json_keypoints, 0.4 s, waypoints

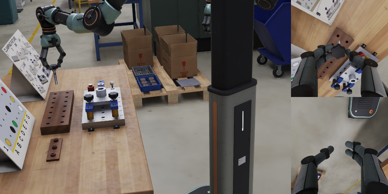R 371 -370 163, 0 0 -100, -8 100 0, 28, tips 0 -23 145, 12 22 146, -12 22 146. L 509 498 147, 1 1 -100, 0 -100 -1, 30, tips 0 23 145, 12 -24 146, -12 -24 146. Base. Camera -1220 1243 692, 75 -54 -37, -60 -80 -6
{"right": {"points": [371.4, -369.9, 283.3, 372.8, -393.6, 163.2, 369.0, -345.4, 163.4], "thumb": [0.0, -23.1, 145.1], "index": [11.5, 22.3, 146.5], "middle": [-11.5, 22.5, 146.4]}, "left": {"points": [508.0, 497.5, 267.0, 508.5, 473.4, 146.9, 508.8, 522.9, 147.2], "thumb": [0.0, 23.0, 145.3], "index": [11.5, -23.6, 146.5], "middle": [-11.5, -23.6, 146.2]}, "base": [0.0, 0.0, 0.000]}

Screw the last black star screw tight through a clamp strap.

{"right": {"points": [371.2, -370.0, 283.3, 372.6, -393.7, 163.2, 368.9, -345.5, 163.4], "thumb": [0.0, -23.2, 145.1], "index": [11.5, 22.4, 146.4], "middle": [-11.5, 22.6, 146.3]}, "left": {"points": [448.5, 438.5, 278.9, 455.4, 423.5, 158.8, 442.0, 455.4, 159.0], "thumb": [0.0, 12.8, 142.3], "index": [11.5, -14.8, 144.3], "middle": [-11.5, -15.9, 144.3]}}
